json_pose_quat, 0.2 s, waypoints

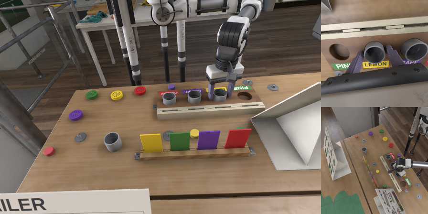R 647 43 47, -1 0 -100, -24 -97 0, 62. Base. Camera 1045 -323 478, -70 22 -68, 38 92 -9
{"arm": {"position": [0.647, 0.043, 0.047], "rotation": [0.001, 0.993, -0.120, -0.005], "gripper": 0.062}, "base": [0.000, 0.000, 0.000]}

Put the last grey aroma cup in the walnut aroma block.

{"arm": {"position": [0.647, 0.042, 0.053]}}
